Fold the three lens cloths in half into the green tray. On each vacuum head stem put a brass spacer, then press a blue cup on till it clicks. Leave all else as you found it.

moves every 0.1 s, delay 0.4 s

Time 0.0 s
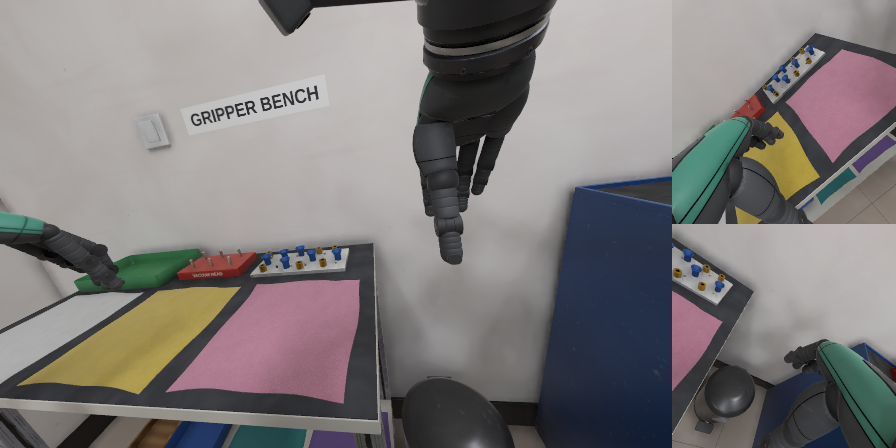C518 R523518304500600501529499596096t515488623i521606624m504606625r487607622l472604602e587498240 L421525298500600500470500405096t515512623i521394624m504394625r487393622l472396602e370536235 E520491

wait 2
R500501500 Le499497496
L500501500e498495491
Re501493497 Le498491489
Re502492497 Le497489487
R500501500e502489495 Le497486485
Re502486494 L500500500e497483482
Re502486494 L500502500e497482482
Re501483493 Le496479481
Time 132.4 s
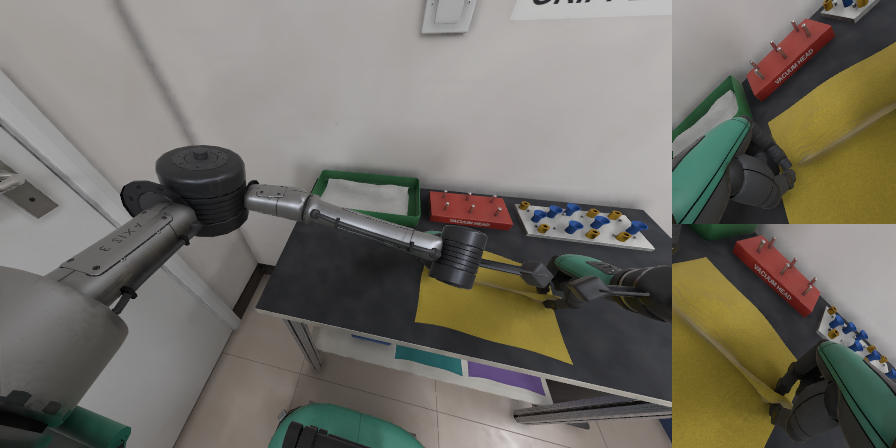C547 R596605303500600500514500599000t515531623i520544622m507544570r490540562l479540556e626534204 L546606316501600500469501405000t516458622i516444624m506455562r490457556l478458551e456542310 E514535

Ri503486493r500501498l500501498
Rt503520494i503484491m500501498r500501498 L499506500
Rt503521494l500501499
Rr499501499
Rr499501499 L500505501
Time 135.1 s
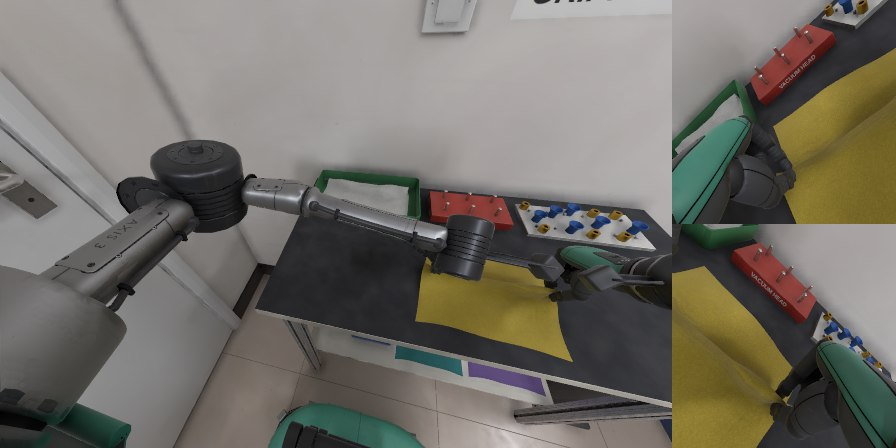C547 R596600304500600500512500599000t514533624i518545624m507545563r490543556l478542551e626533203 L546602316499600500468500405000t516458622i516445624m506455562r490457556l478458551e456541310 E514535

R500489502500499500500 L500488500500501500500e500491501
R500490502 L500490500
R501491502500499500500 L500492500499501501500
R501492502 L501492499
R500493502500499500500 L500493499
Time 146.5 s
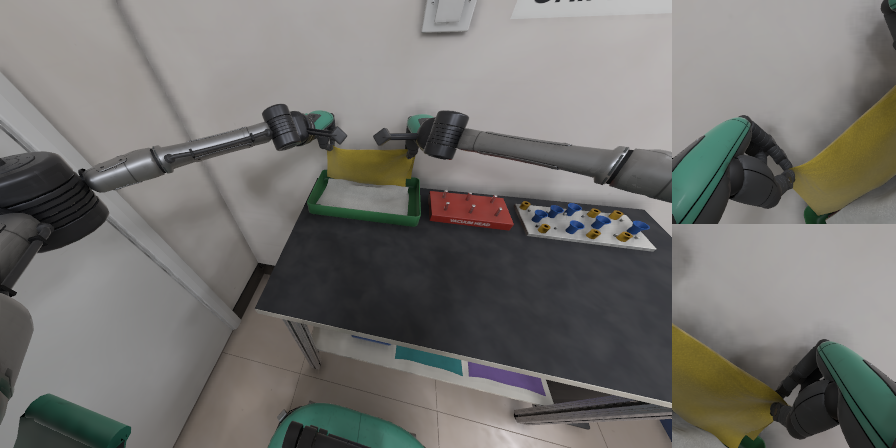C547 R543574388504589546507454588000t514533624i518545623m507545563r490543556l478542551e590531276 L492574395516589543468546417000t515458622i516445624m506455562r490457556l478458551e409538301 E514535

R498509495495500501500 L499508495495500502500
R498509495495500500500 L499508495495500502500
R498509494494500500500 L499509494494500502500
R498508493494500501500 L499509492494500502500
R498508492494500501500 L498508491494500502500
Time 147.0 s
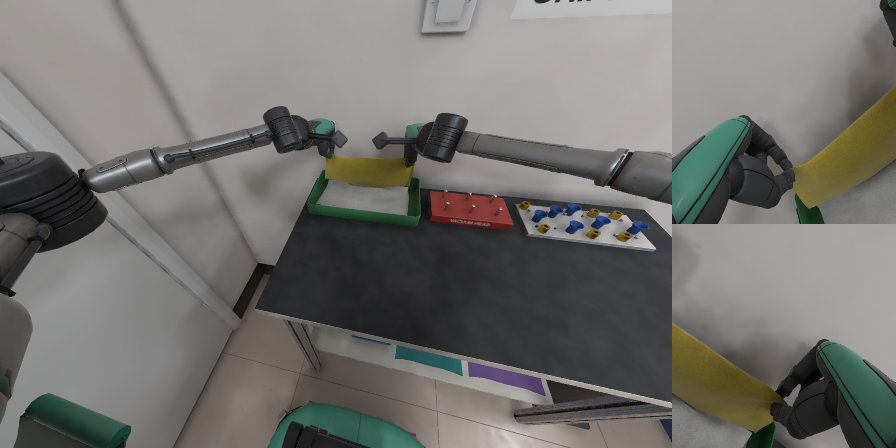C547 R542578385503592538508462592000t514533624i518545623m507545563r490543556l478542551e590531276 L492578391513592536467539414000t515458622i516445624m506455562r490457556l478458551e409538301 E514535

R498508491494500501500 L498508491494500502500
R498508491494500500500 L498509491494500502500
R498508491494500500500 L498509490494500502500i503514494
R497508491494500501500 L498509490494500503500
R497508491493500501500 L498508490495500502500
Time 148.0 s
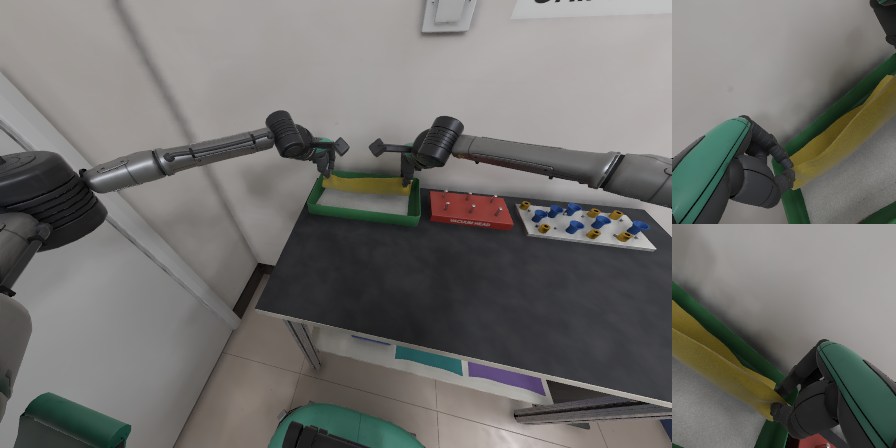C547 R540588376501598517509483598000t514533624i518545624m507545563r490543556l478542551e589532276 L490588382507598517465518408000t516457622i518445624m506455562r490457556l478458551e409537301 E514535

R498507494495500500500 L499508494495500502500
R498507494495500500500 L499508494495500502500
R499507495495500501500 L498507495495500502500
R499506495495500501500 L498507495495500502500
R499506495495500500500 L499506495496500502500
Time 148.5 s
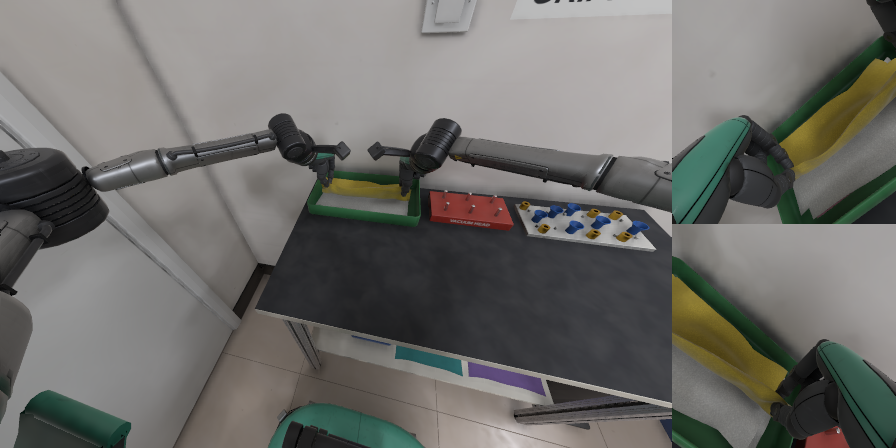C547 R539593372500600507509493599000t514533624i518545624m507545563r490543556l478542551e588533277 L489593378503600507465508407000t515457622i518445624m506455562r490457556l478458551e410537302 E514535

R498506495495500500500 L500506495496500502500
R498505496496500500500 L499506496496500502500
R499505496496500501500 L499506496496500501500
R500505496496500501500 L499505496496500501500
R500505496496500500500 L500505496496500501500
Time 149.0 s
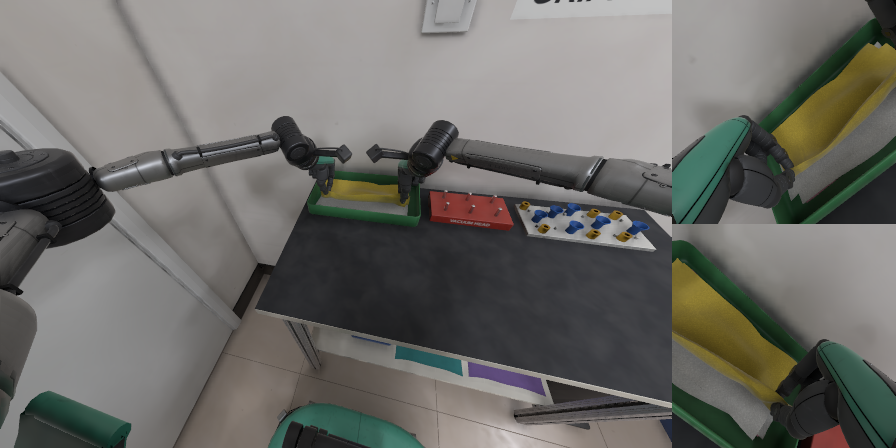C547 R538596369500600498509502600000t514533624i518545624m507545563r490543556l478542551e587534278 L488596375500600499465498406000t515457622i518445624m506455562r490457556l478458551e411537303 E514535

R499504497496500500500 L500505497497500502500
R499503498 L499503498
hold
hold
hold
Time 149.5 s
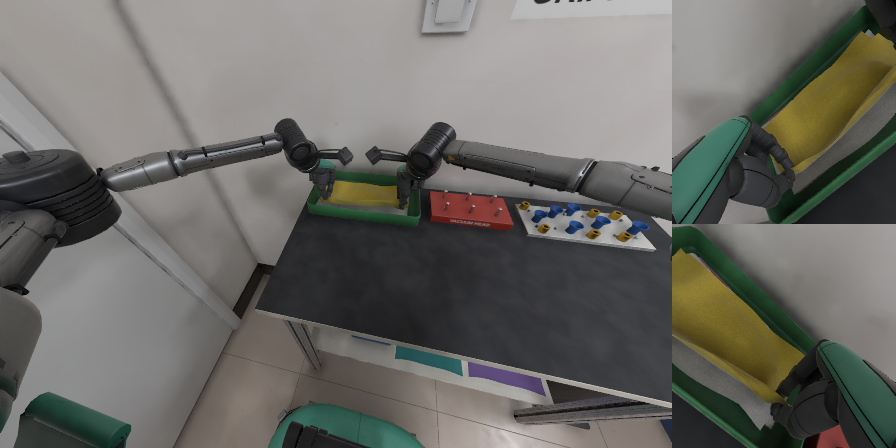C547 R537599367499600491509509599000t514533624i518545624m507545563r490543556l478542551e586535278 L488600373497600491465491407000t515457622i518445624m506455562r490457556l478458551e413538303 E514535

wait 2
R500499499t503517495i503485493m500500501l500500501 Lt501490496i500512495m500500501r500500501
Rt502508498i500499499m500499505r500498503 L500499500499501499500t501500500i499503499m500501505r500502503l500501501
R501499499t502498500i498515501m500500506r500497507l501498504 Lt500512502i498493501m500502508r500501505l501501504
Rt502495501i498520502m500498508r500498509l501497507 L500499500500500500500t501515502i498489501m500501510r500501505l501502505
Rt502492501i498521501m500500507l501498506 Lt500514502i498489501r500501504l500501503
Rt500495501i499510501m500499504 Lt500507501i499494501m500500502r500500502l500500502
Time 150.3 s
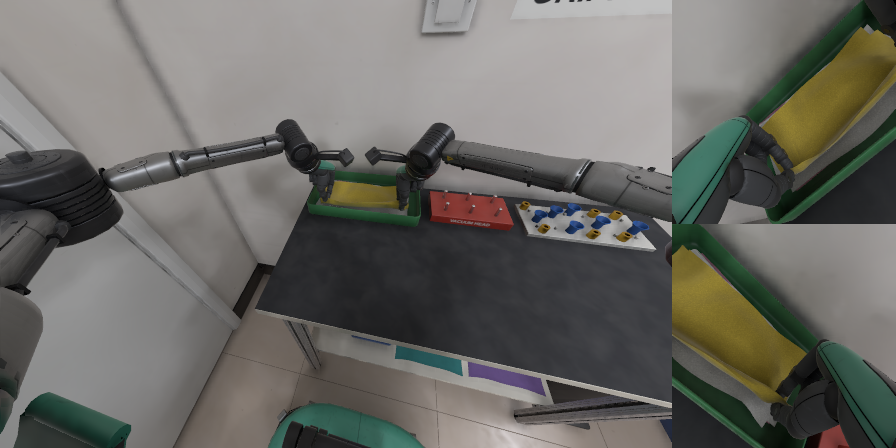C547 R537600367499599489509511599000t513533624i518546624m507545564r490543556l478542551e585535278 L487600373496599491465490407000t514457622i517445624m506455563r490457556l478458551e413538303 E514535

R500499499i499502500m500501502l500500502 Lm500500501r500500502l500500502
R500498499 L500499499r500500502
R500497498 L500497499i500501500r500500502l500500502
R499496497t500501500 L500496499t500499500r500500502
R499495496 L500495499r500501501l500500501
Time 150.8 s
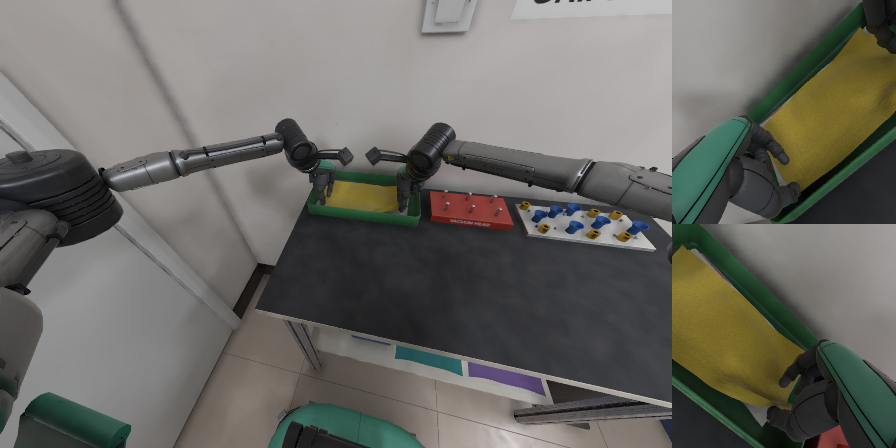C547 R537600366499599490509511599014t515527625i515568626m507543574r490540566l479539559e585535278 L487600373496599490465490407013t515473624i515433625m506457573r490459563l478460556e413538303 E514535

R499494495 L500494498r500501501
R499492495 L500492498l501501501
R499491495 L500492498
R499491495 L499491499
R499491496 L499490499
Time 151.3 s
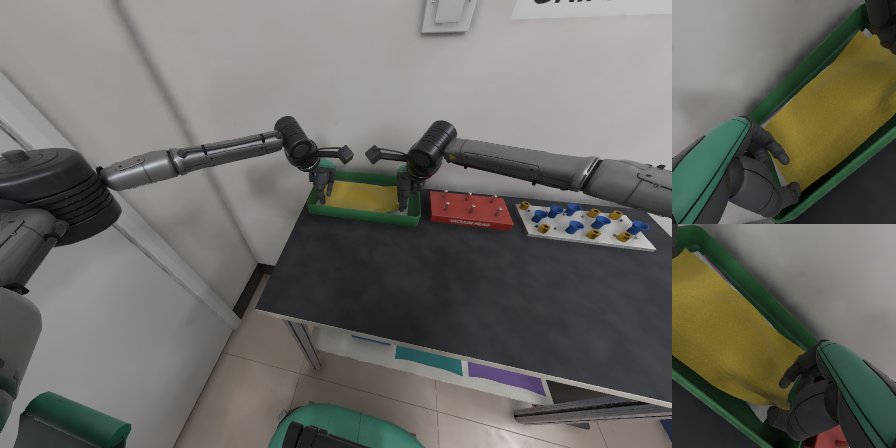C547 R537598365499599490509510599013t515527625i515567625m507544574r490540566l478539560e586534278 L488599373496599490465490407013t515473624i515434626m506457574r490459565l478460559e413538303 E514535

R499491497 L500490499
R499492498 L500492499
hold
R500498499
L500500500
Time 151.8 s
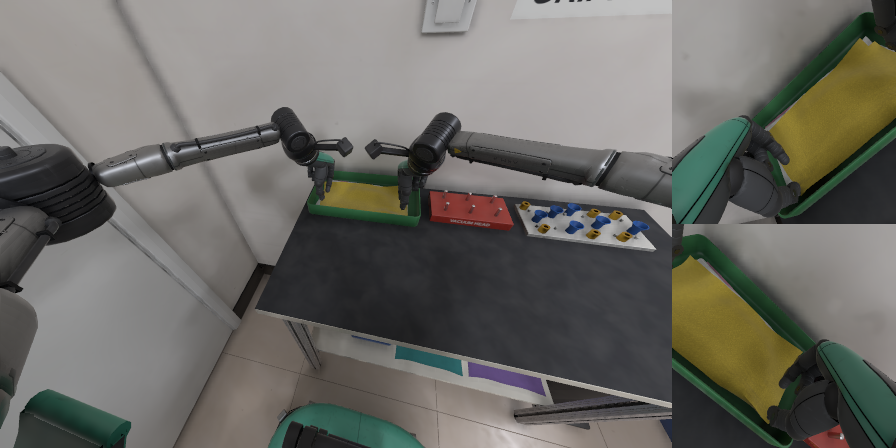C547 R537594363499599490509510599013t515527625i515567625m507544574r490540566l478539560e588532277 L487595372496599490465490407013t515473624i515434626m506457574r490460566l479461560e412536303 E514535

hold
R500499500501500500500t500498500i500501500 L500498500
R500494499503499500500 L499493499502500499500
R501488497505499500500 L497488497504500498500
R502483496506500499500 L496484495505500498500e488492494
R503482496506500499500 L495482495506500498500
R503484496505500500500 L495483494505500499500
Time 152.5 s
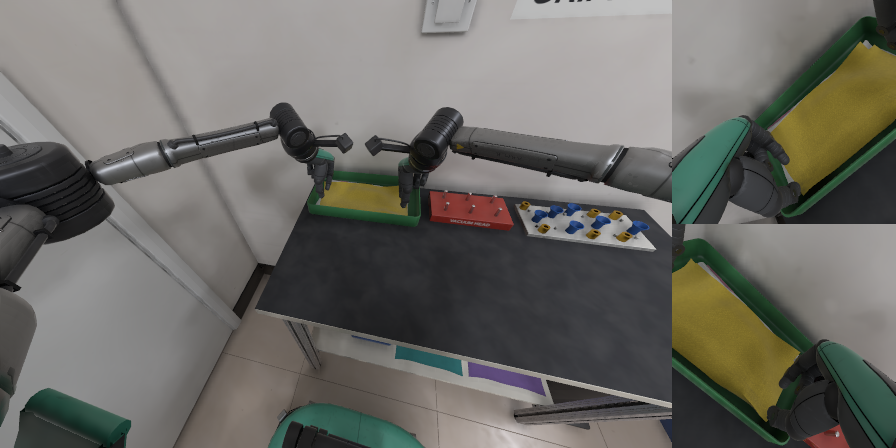C547 R537592362499599490509510599013t515527625i515567625m507544574r490540566l478539560e589531277 L487592372496599490465490407013t515473624i515434626m506457574r490460566l479461560e412536303 E514535

R504487495503501500500 L494486492503500499500
R506490495 L493488488
R508492494500502500500 L492490484
R509493493500504500500 L490491480
R511494493500506500500 L488492477
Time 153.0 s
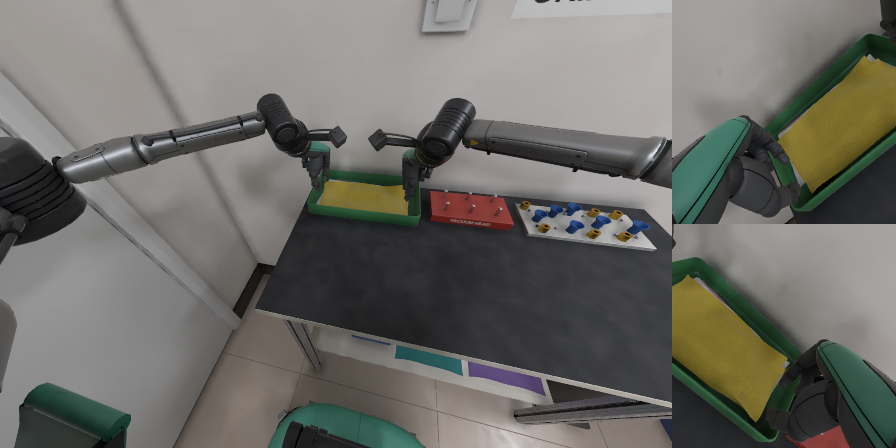C547 R538584361500600500508500600015t515526625i515568625m507544574r490540566l478539560e594528274 L485585370499600499464499407013t515473624i515434626m506457574r490460566l479461560e406533300 E514535

R512495493500507500500e506492494 L488493475
R513496493500508500500e506493494 L488494473
R512496493500508500500 L488495473
R512498493499508500500 L488497473
R512498494499508500500 L489498476
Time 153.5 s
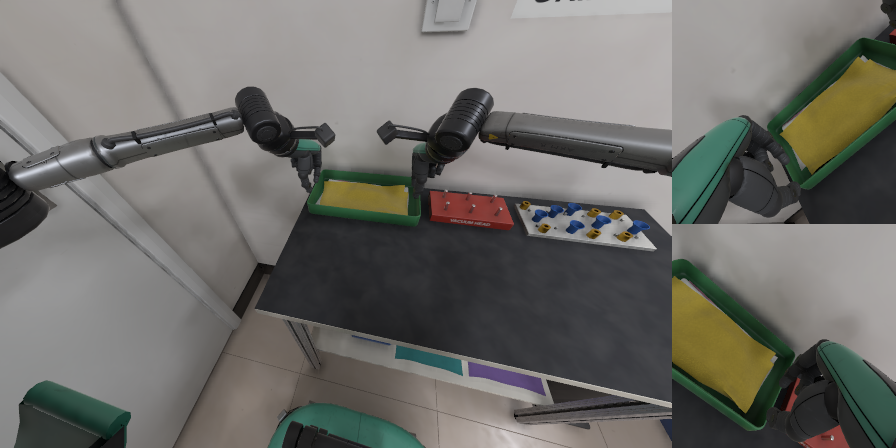C547 R541581358500600501513499599015t515526625i515568625m507544574r490540566l478539560e598526270 L481580362500600500464500407012t515473624i515434626m506457574r490460566l479461560e398531294 E514535

R510499494500507500500 L490499478
R509499495500506499500 L492499480
R508499496500506499500 L493499483
L496499490
L498500496
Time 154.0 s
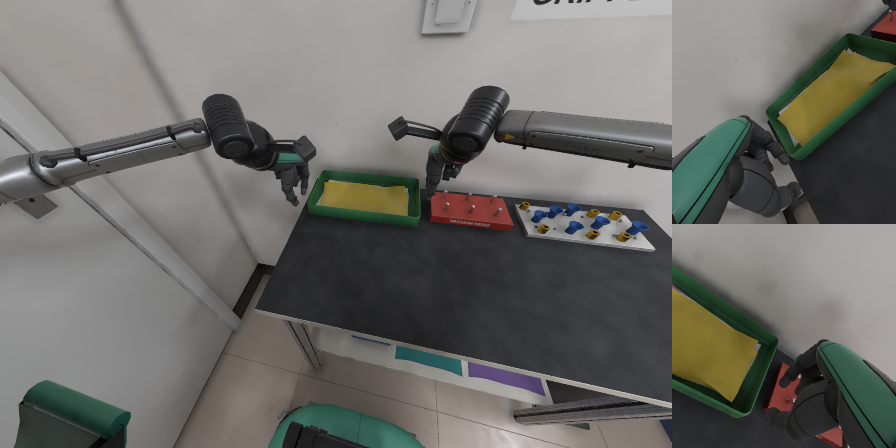C547 R548579355499600501528500596015t515526625i515568625m507544574r490540566l478539560e601524268 L475578348500600500464500407012t515473624i515434626m506457574r490460566l479461560e390531285 E514535

R500500500
hold
B500499500
B502492501
B506478501
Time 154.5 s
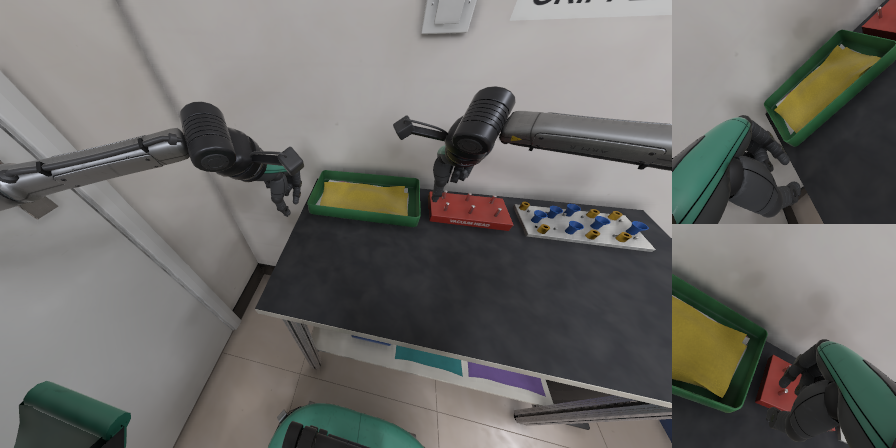C547 R552579353500600501535499594015t515526625i515568625m507544574r490540566l478539560e602524267 L472578341500600500464500407012t515473624i515434626m506457574r490460566l479461560e386531280 E514535

B510463502
B513452503
B514446503
B514447503
B512454503
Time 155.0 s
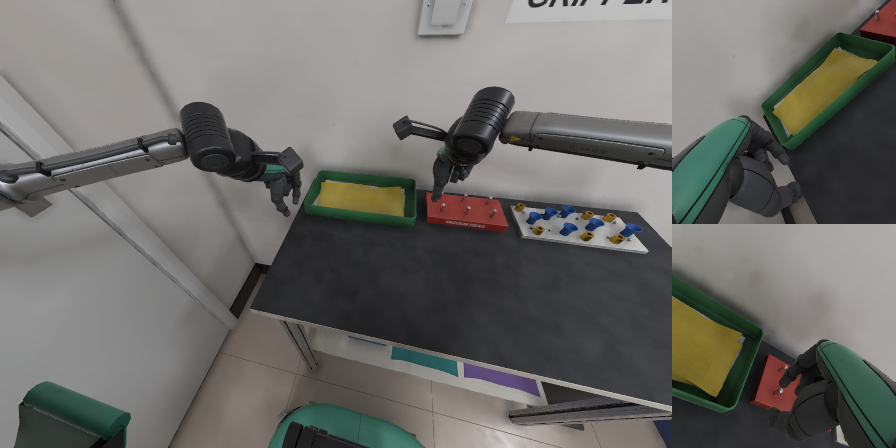C547 R552579353501600501535499594015t515526625i515568625m507544574r490540566l478539560e602524267 L472578341501600500464500407012t515473624i515434626m506457574r490460566l479461560e386531280 E514535

B509465503
B505479501
hold
hold
hold
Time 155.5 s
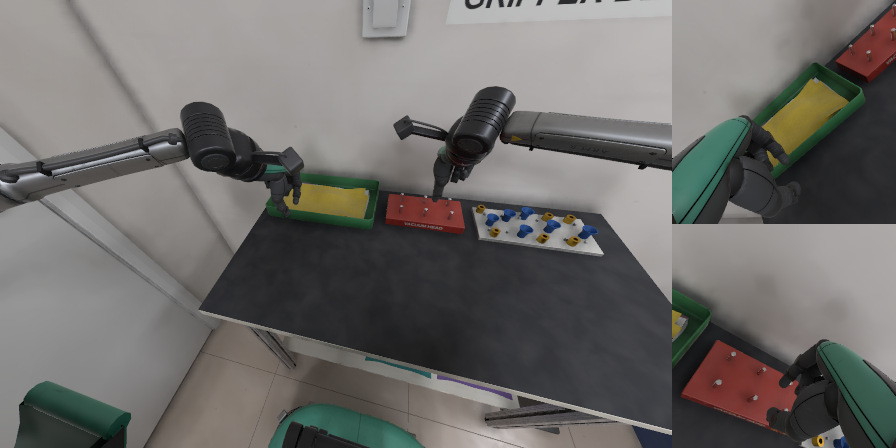C547 R551579353500600501535499594015t515526625i515568625m507544574r490540566l478539560e599524267 L472578340500600500464500407012t515473624i515434626m506457574r490460566l479461560e383531281 E514535

hold
hold
hold
hold
hold
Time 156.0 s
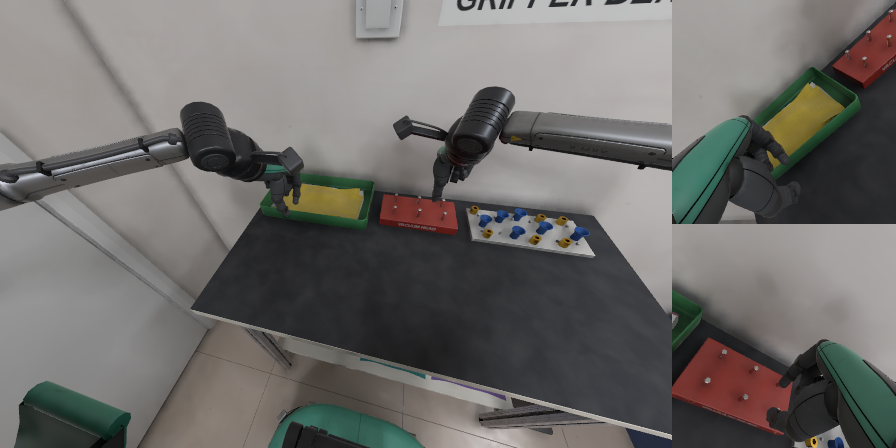C547 R552579353500600501535499594015t515526625i515568625m507544574r490540566l478539560e603524267 L472578341500600500464500407012t515473624i515434626m506457574r490460566l479461560e387531280 E514535

R505500501500503500500i500501500
R511500503500506500500
R515501504500508500500
R516501504500509500500
R518502505500511500500
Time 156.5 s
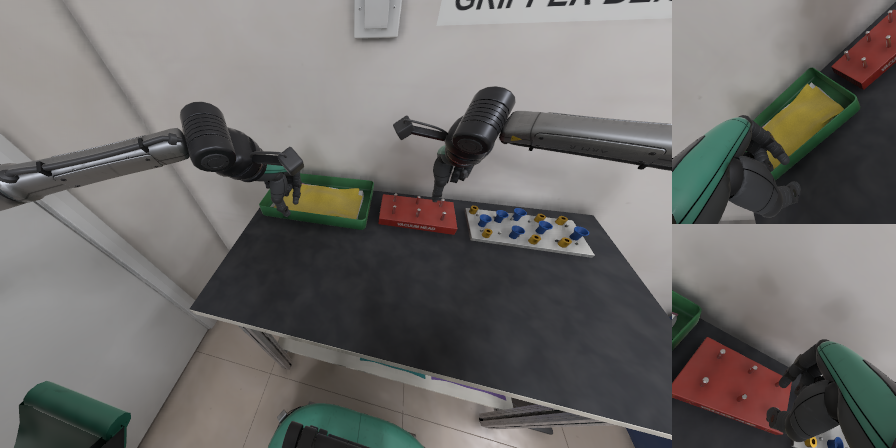C547 R552579353500600501535499593015t515526625i515568625m507544574r490540566l478539560e602524267 L472578340500600500464500407012t515473624i515434626m506457574r490460566l479461560e386531280 E514535

R521502506500512500500
R523504506500513500500
R525505506500513500500
R525507506500513500500
R526508506500513500500
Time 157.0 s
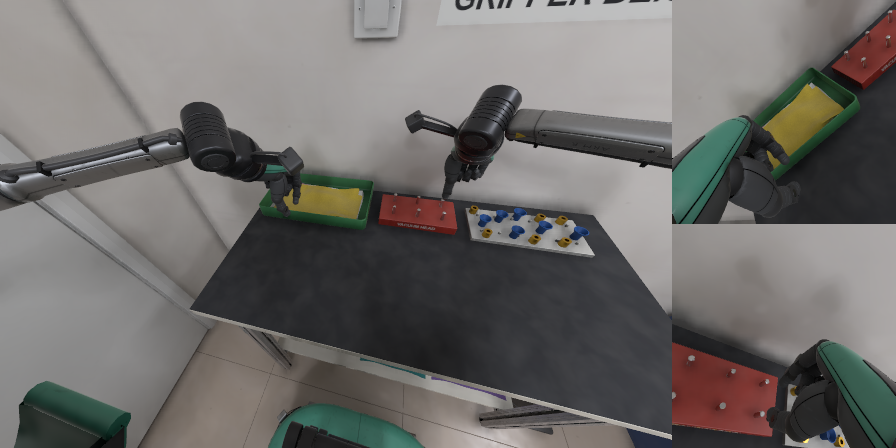C547 R560580356500600501551500586016t515526625i515568625m507544574r490540566l478539560e602524267 L472578340500600500464500407012t515473624i515434626m506457574r490460566l479461560e386531280 E514535

R524510506500512499500
R523510505500510499500
R520511504500508500500
R518512503500507500500
R515514503500506500500
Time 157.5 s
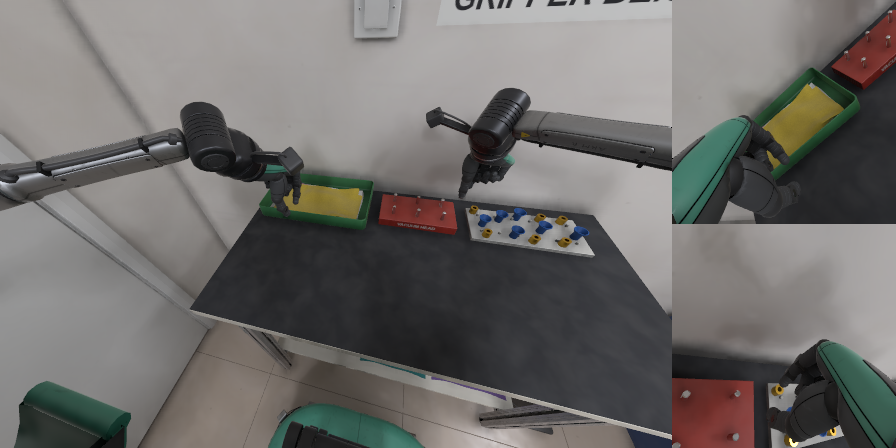C547 R573583359499600500569500572016t515526625i515568625m507544574r490540566l478539560e601526268 L472578340500600500464500407012t515473624i515434626m506457574r490460566l479461560e386531280 E514535

R512514503500505499500
R509513502500504499500
R508512501500503500500
R505507500
hold
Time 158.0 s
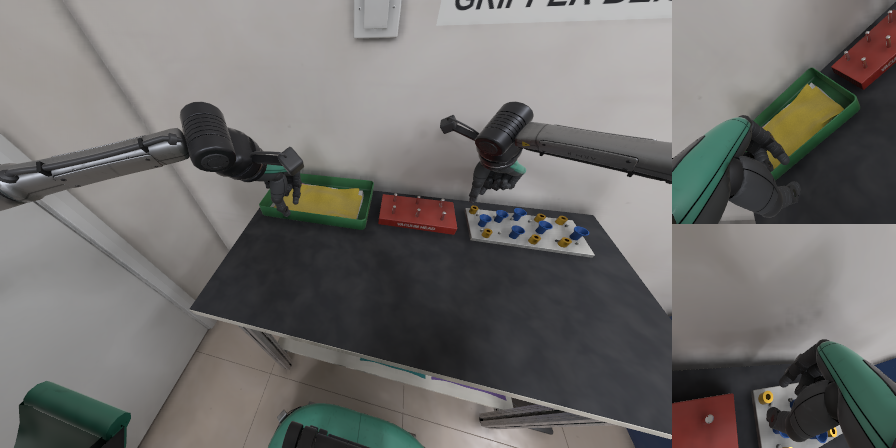C547 R582589361500600500578500563016t515526625i515568625m507544574r490540566l478539560e600529269 L472578340500600500464500407012t515473624i515434626m506457574r490460566l479461560e386531280 E514535

hold
hold
R500500500
R500501500
R499503500
R499505500
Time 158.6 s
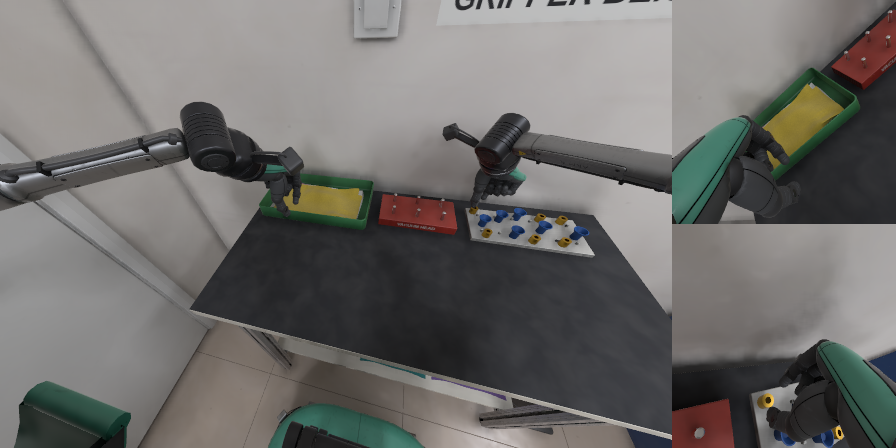C547 R585594362500600500581500559016t515526625i515568625m507544574r490540566l478539560e600531269 L472578341500600500464500407012t515473624i515434626m506457574r490460566l479461560e386531280 E514535

R499507500
R499508499
R500509499501500499500
R500509500
R500509500500500500500
R499507500
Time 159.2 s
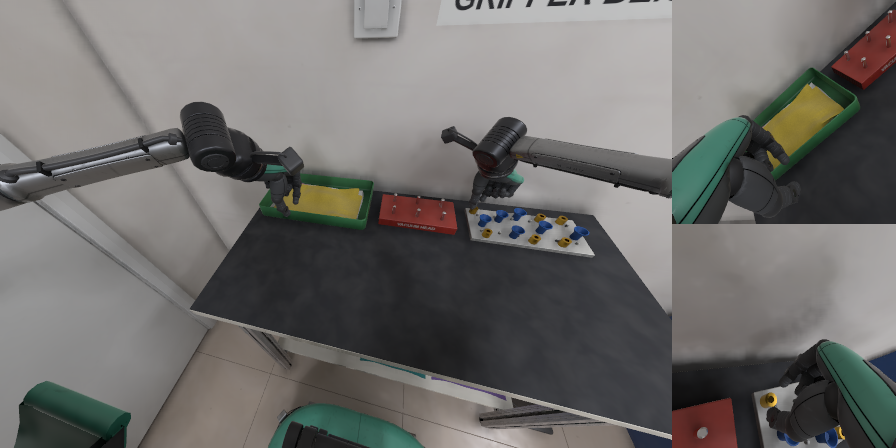C547 R585596362500600500581500559016t515526625i515568625m507544574r490540566l478539560e599532270 L472578340500600500464500407012t515473624i515434626m506457574r490460566l479461560e386531280 E514535

R500506500
R500504500
hold
hold
Rt500504500i500497500
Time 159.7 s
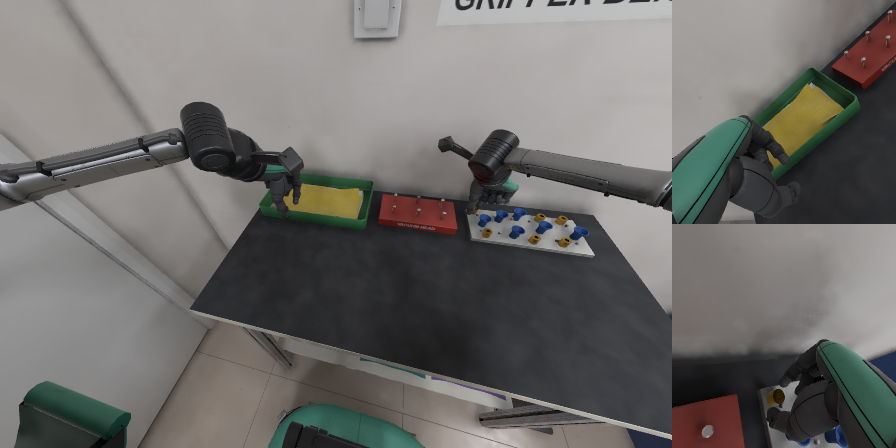C547 R585601362500600500581500559016t515526625i515568625m507544574r490540566l478539560e599534270 L472578340500600500464500407012t515473624i515434626m506457574r490460566l479461560e386531280 E514535

Rt500506500i500495500
Rt500506500i500495500
Rt500505500i501494500
Rt500505500i501494500
Rt500501500i500498500
Rt501507498i501493498m500500499l501500499
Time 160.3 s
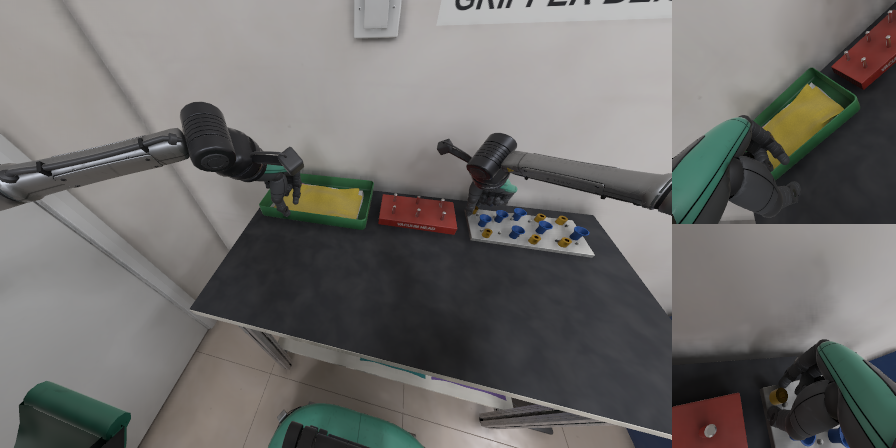C547 R585602362500600500581500559011t515529625i515566626m507544574r490540566l478539560e599535270 L472578340500600500464500407012t515473624i515434626m506457574r490460566l479461560e386531280 E514535

Rt501513495i502487495m500500497r500500497l501500497
Rt502518493i503483493
Rt501517494m500500497r500500497l501500497
Rt501517494m500500497r500500497l501501497
Ri502483494m500500497
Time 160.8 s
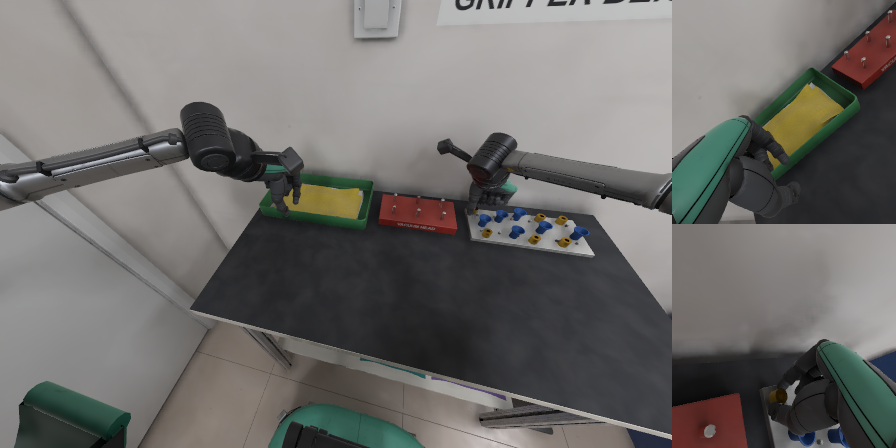C547 R585602362500600500581500559006t515532625i516562626m507544574r490540566l479539559e599535270 L472578340500600500464500407012t515473624i515434626m506457574r490460566l479461560e386531280 E514535

Rm500500497r500500497l500500498
Rm500500497r500501497l500500498
hold
Rm500500497r500501498l500501498
hold
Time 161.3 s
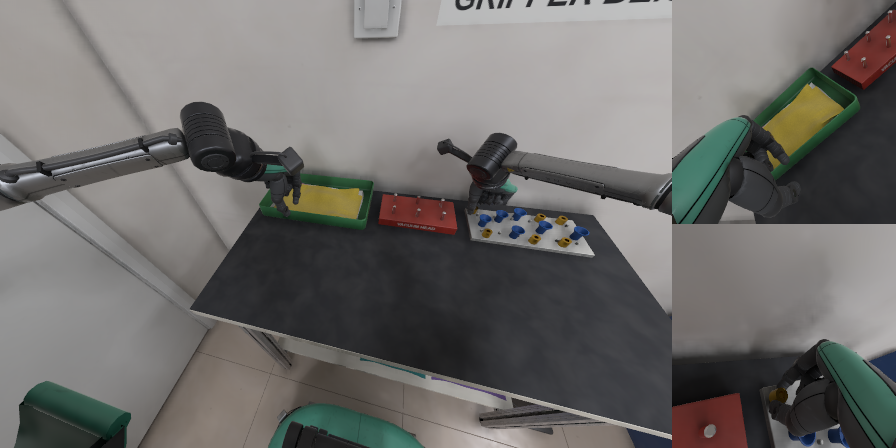C547 R585602362500600500581500559003t516534624i516560625m507544569r490540561l479540555e599535270 L472578340500600500464500407012t515473624i515434626m506457574r490460566l479461560e386531280 E514535

Rm500500497r500501498l500501499
hold
hold
hold
hold
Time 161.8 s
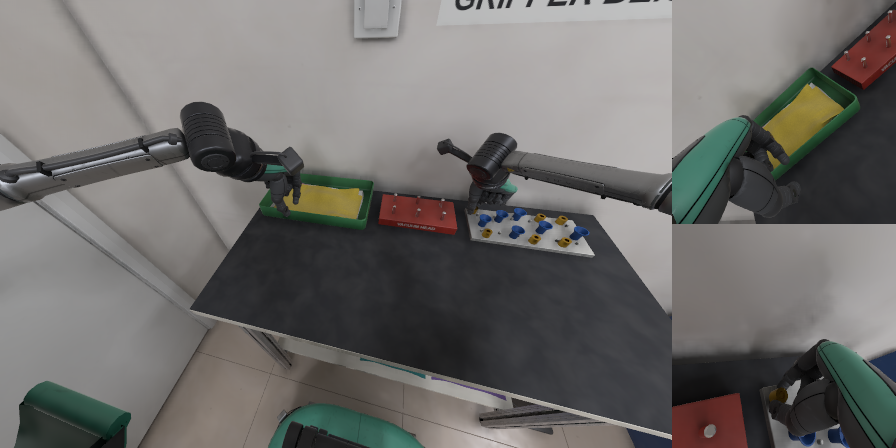C547 R585602362500600500581500559003t516534624i515561625m507544565r490541558l479540552e599535270 L472578340500600500464500407012t515473624i515434626m506457574r490460566l479461560e386531280 E514535

R501499500
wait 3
R500493499
R500488499
R500485500
R499485500
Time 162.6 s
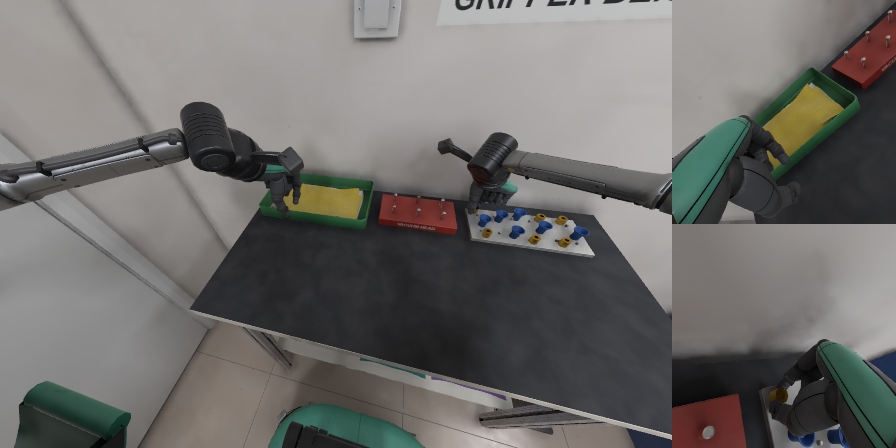C547 R585602362500600500581500559003t516534624i515561625m507544563r490542556l478541551e599535270 L472578340500600500464500407012t515473624i515434626m506457574r490460566l479461560e386531280 E514535

R497484501
R494484501
R488484502
R481484503
R477488504
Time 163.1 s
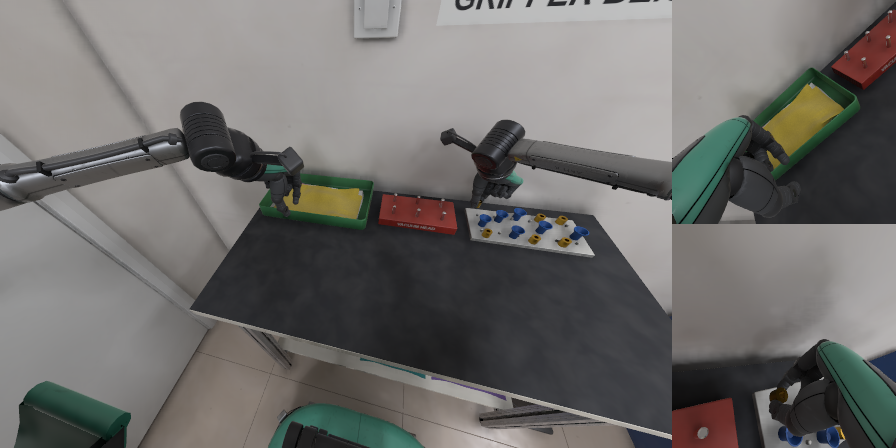C547 R585596362500600500581499559003t516534624i515561625m507544563r490542556l478541551e599532270 L472578340500600500464500407012t515473624i515434626m506457574r490460566l479461560e386531280 E514535

R475493505
R473497505500499500500
R471498506500498500500
R470499506500497500500
R468499506500497500500
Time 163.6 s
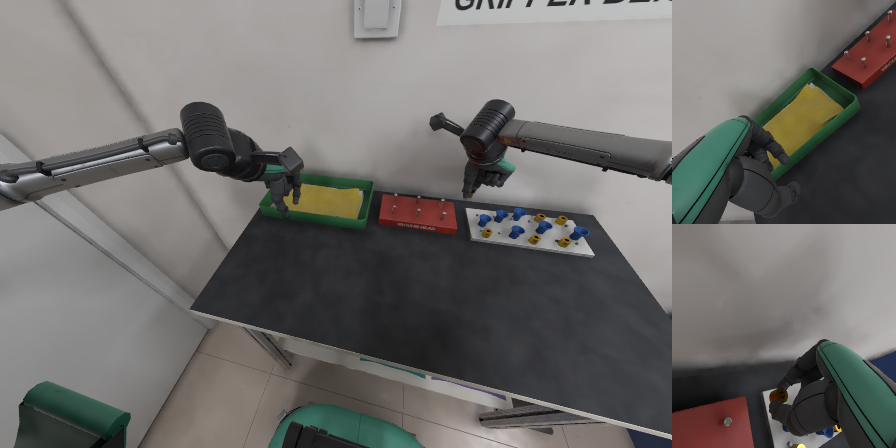C547 R577589364500600500581499559003t516534624i515561625m507544563r490542556l478541551e596529272 L472578341500600500464500407012t515473624i515434626m506457574r490460566l479461560e386531280 E514535

R468499506500497500500
R468498506500497500500
R469499505500497501500
R470499505
R473499505500498500500
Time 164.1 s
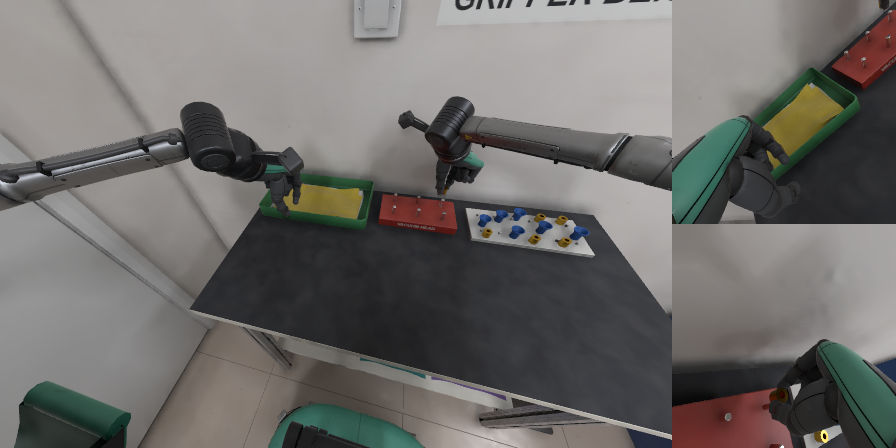C547 R561588367500600500578500562003t516534624i515561625m507544563r490542556l478541551e587529277 L472578340500600500464500407012t515473624i515434626m506457574r490460566l479461560e386531280 E514535

R476499505
R479500504t500516495m500501499r499501499l500501500
R481501503
R484503503
R486505502
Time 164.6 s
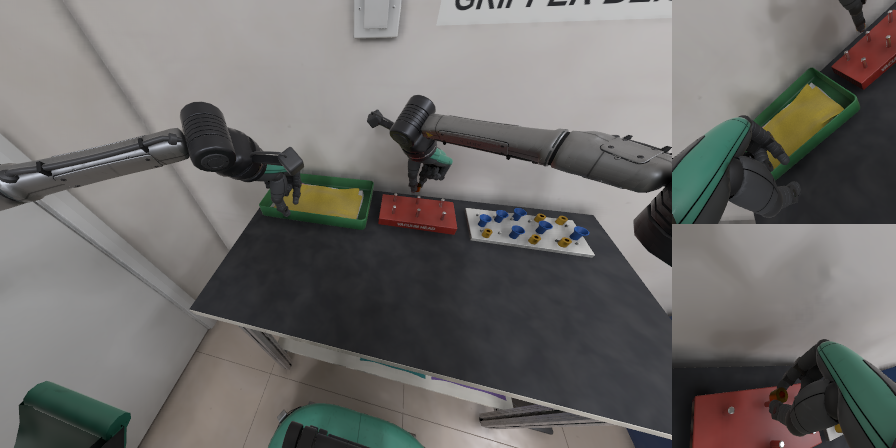C547 R545588369500600500575500566003t516534624i515561625m507544563r490542556l478541551e576530282 L472578340500600500464500407012t515473624i515434626m506457574r490460566l479461560e386531280 E514535

R487506502
R489505502
R493503501
hold
hold
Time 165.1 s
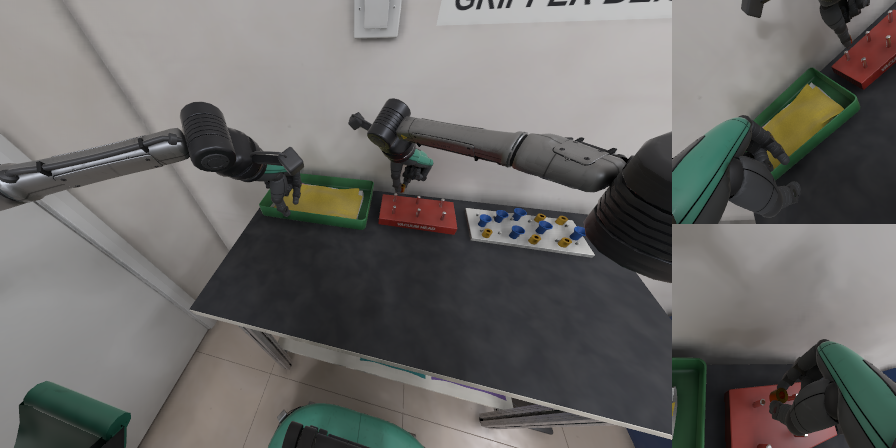C547 R537589371500600500575500566004t515534624i515560625m507545562r490543556l478542551e568531284 L472578340500600500464500407012t515473624i515434626m506457574r490460566l479461560e386531280 E514535

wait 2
R501500499
R501501498
R501502499
R500503500
R500503500
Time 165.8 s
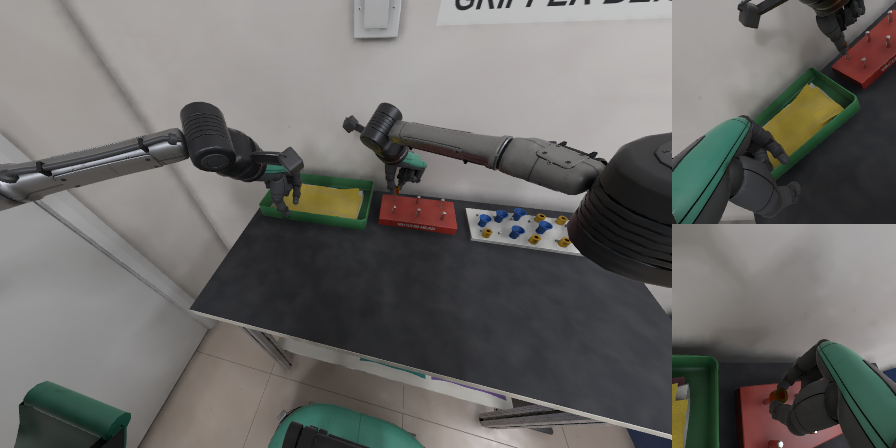C547 R534591371500600500575500566004t515534624i515560625m507545562r490543556l478542551e565532285 L472578340500600500464500407012t515473624i515434626m506457574r490460566l479461560e386531280 E514535

R500503499
R500503499
R500504500
R500505500
R500505500
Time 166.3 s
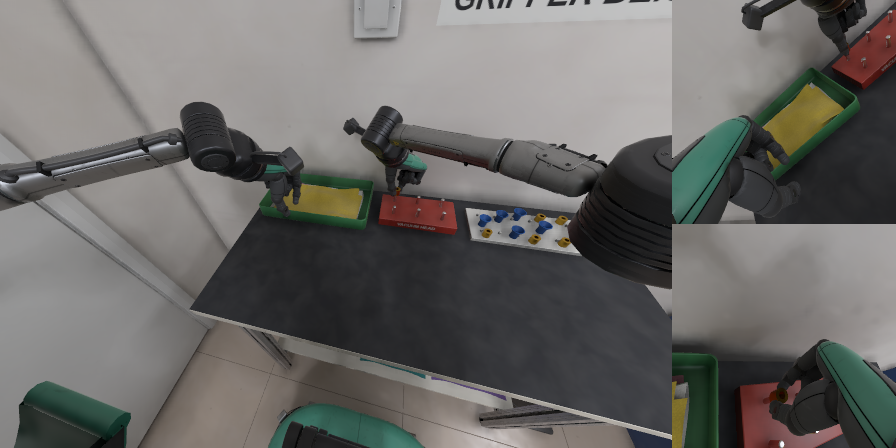C547 R534592371500600500575500566004t515534624i515560625m507545562r490543556l478542551e565533285 L472578340500600500464500407012t515473624i515434626m506457574r490460566l479461560e386531280 E514535

R500506500
R500506499
R500506499
R500504500
R500504500
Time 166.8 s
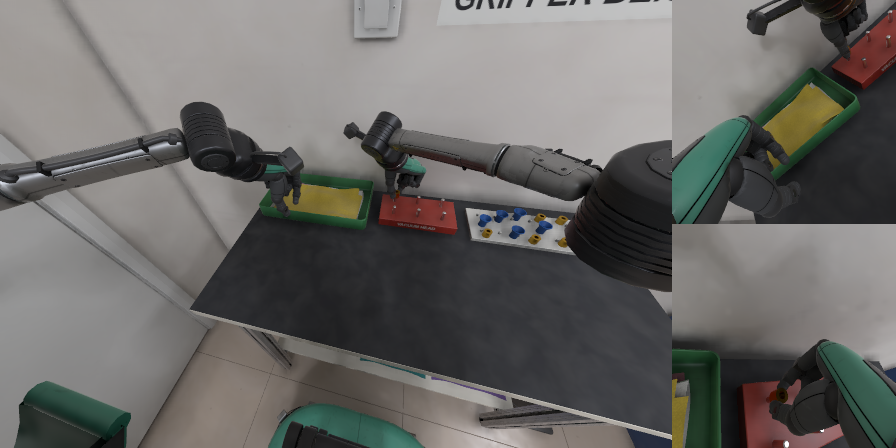C547 R534594371500600500575500566004t515534624i515560625m507545562r490543556l478542551e565534285 L472578340500600500464500407012t515473624i515434626m506457574r490460566l479461560e386531280 E514535

R500503500
R500503500
R500502500
hold
hold
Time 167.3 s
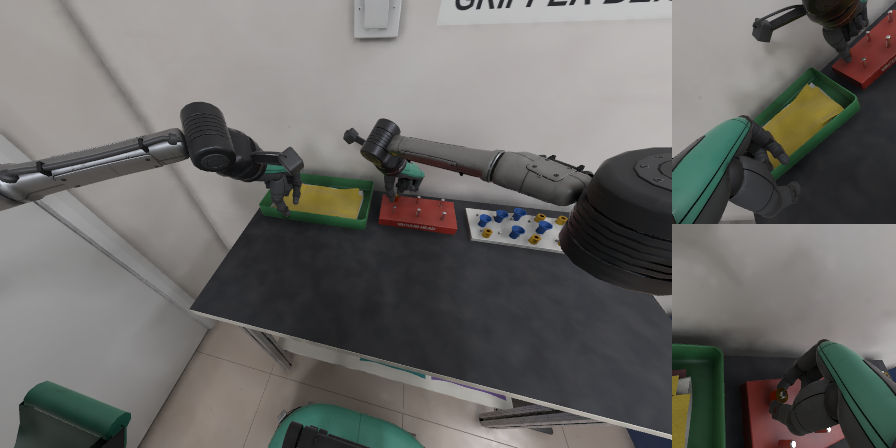C547 R534597371500600500575500566004t515534624i515560625m507545562r490543556l478542551e564535285 L472578340500600500464500407012t515473624i515434626m506457574r490460566l479461560e386531280 E514535

Rt500508498i501491498
Rt500499500i500499500
Ri500501500
Rt500499500i500501500
Rt500499500i500502500
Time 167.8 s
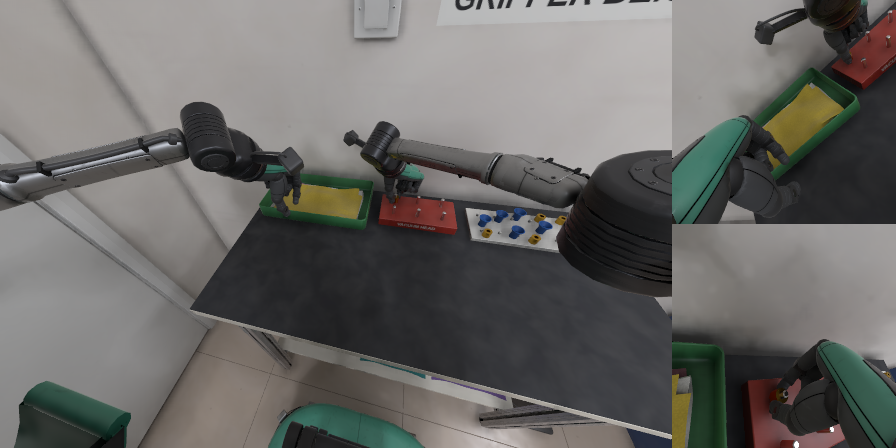C547 R534598371500600500575500566004t515534624i515561625m507545562r490543556l478542551e564536285 L472578341500600500464500407012t515473624i515434626m506457574r490460566l479461560e386531280 E514535

Rt500498500i500503500
Rt500494500i500506500m500499504r500499504l501498502
Ri500507500l500499503
Ri500506500m499499508r501497504l501498506
Ri499504500m499499507r500499505
Rm499500506r500499505l500500503
Rm500500502r500501503l500500502
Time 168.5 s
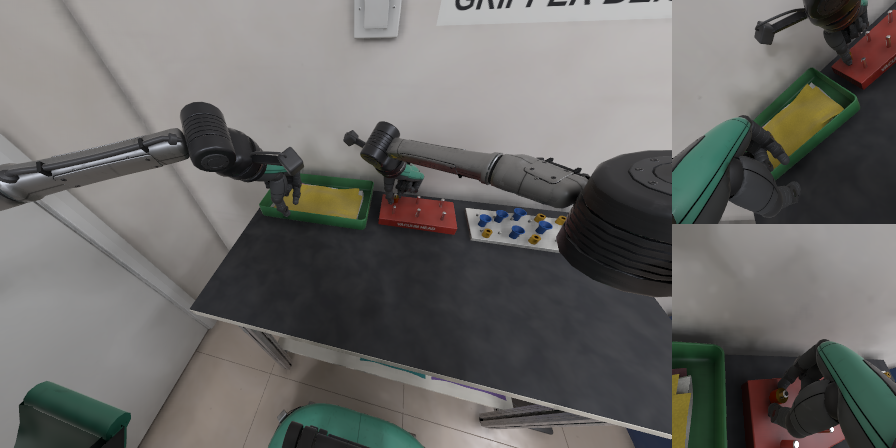C547 R534598371500600500575500566011t515529625i515565625m507545563r490542557l478541552e564536285 L472578340500600500464500407012t515473624i515434626m506457574r490460566l479461560e386531280 E514535

Rm500500502r500500502l500500502
Rm500500502r500500502
R500498499i500499500
R500496499i500498500
R500492500i500497500
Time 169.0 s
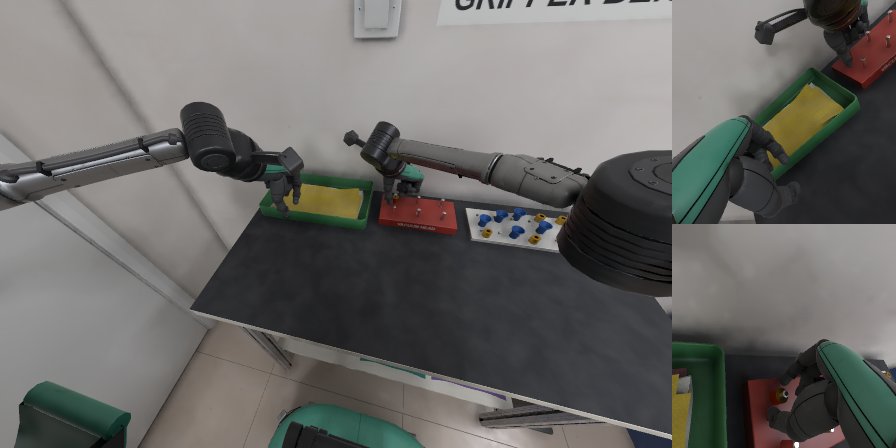C547 R534598371500600500575500566017t515526624i515571625m506543572r490541564l478540558e564536285 L472578340500600500464500407012t515473624i515434626m506457574r490460566l479461560e386531280 E514535

R500488500i500497500
R500485500
R501482500
R500485500
R500491500
hold
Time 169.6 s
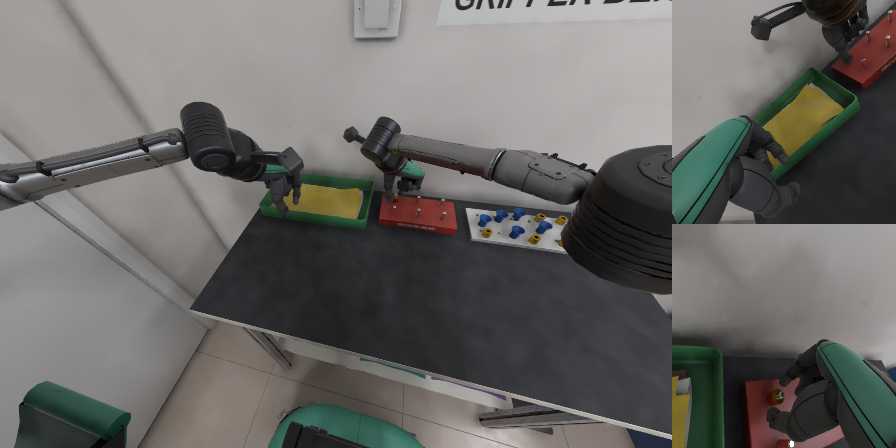C547 R534595371500600500575500566016t515526624i515569626m506543574r490540566l478539559e565534285 L472578340500600500464500407012t515473624i515434626m506457574r490460566l479461560e386531280 E514535

hold
hold
R505499496500501500500
R511498493500502500500
R517498490500503500500
